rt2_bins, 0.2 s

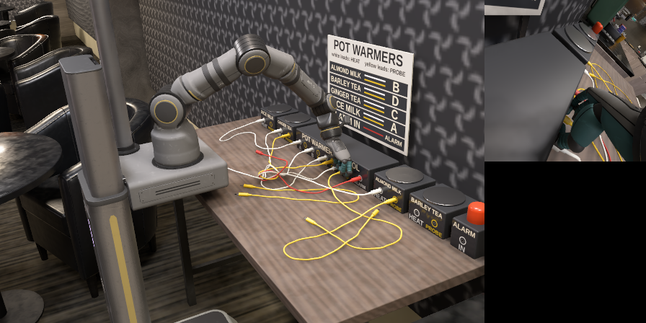R 526 -140 845, 8 17 -98, -9 -98 -18, 10, tips 13 23 90, 15 55 92, 6 37 56. Base. Camera -273 -1313 1513, 34 85 -40, 91 -40 -7

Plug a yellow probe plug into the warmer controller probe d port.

0 128 128 128 128 128 128 221 129 128 128 128 127 128 128 128 130 128 128 128
